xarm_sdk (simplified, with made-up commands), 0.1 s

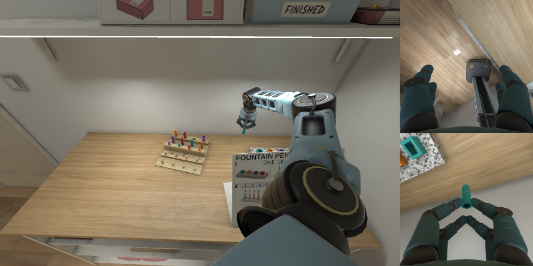R 401 -736 147, 14 -31 -94, 92 39 1, 10, tips 19 -13 130, 19 14 130, -19 5 130, -19 -5 130. L 507 212 388, 0 0 -100, 0 -100 0, 112, tips 19 66 131, 19 -66 131, -19 -66 131, -19 66 131. Base. Head -46 41. Camera 108 -66 683, 52 -54 -66, -72 -70 0
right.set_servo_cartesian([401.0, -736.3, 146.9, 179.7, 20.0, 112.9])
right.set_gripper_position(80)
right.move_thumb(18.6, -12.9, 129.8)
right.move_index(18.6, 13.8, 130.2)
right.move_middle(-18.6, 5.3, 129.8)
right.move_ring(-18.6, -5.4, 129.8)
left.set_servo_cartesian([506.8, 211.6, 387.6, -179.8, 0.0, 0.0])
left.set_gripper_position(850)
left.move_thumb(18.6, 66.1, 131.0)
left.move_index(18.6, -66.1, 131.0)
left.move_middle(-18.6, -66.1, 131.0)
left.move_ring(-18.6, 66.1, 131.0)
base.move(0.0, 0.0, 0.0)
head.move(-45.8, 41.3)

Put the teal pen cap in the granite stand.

right.set_servo_cartesian([401.8, -735.5, 147.5, 179.8, 20.0, 113.0])
right.set_gripper_position(0)
right.move_thumb(18.6, -2.4, 125.6)
right.move_index(18.6, -3.2, 122.4)
right.move_middle(-18.6, -10.5, 120.8)
right.move_ring(-18.6, 10.5, 120.8)
left.set_servo_cartesian([507.4, 212.8, 386.9, -179.9, 0.0, 0.0])
base.move(-15.1, -13.1, -0.7)
head.move(-45.7, 41.3)
